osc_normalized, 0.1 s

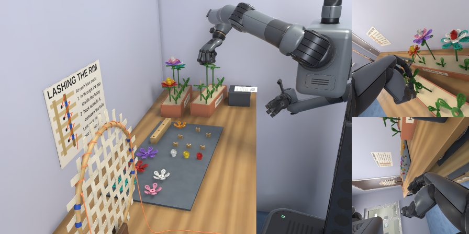R 217 -57 941, -34 83 44, 64 55 -53, 50, tips 17 13 124, 27 79 125, 6 80 125, -16 80 121. L 580 -91 1075, 0 1 -100, -41 -91 -1, 5, tips 17 -30 108, 25 -59 109, 6 -44 67, -13 -42 60. Base. Camera -25 1328 1491, 45 -79 -41, -88 -47 -5

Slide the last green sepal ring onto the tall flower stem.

[0.000, 0.000, 0.000, 0.000, 0.000, 0.000, -0.05, 0.000, 0.000, 0.000, 0.000, 0.000, 0.000, 0.000, 0.000, 0.000, 0.000, 0.000, 0.000, 0.000, 0.003, -0.002, 0.000, 0.000, 0.000, 0.96, 0.000, 0.000, 0.000, 0.000, 0.000, 0.000, 0.000, 0.000, 0.000, 0.000, 0.000, 0.000, 0.000, 0.000, 0.000]
